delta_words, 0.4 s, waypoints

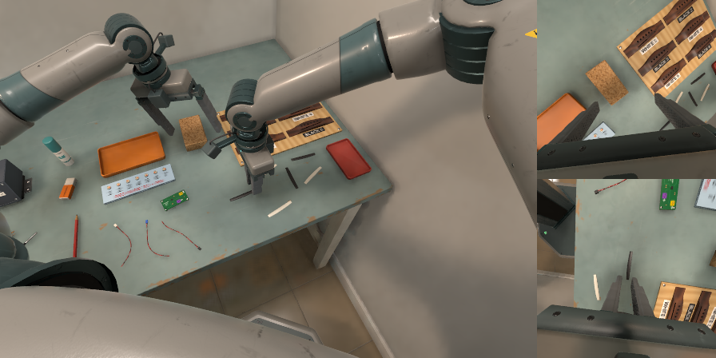R -34 599 374, 0 100 0, -41 0 91, 22. L -197 547 516, 24 97 5, 96 -23 -13, 128. Camera 634, 0 84 55, 100 0 0

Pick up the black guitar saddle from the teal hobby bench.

R left 8 down 1 ccw 2 L right 1
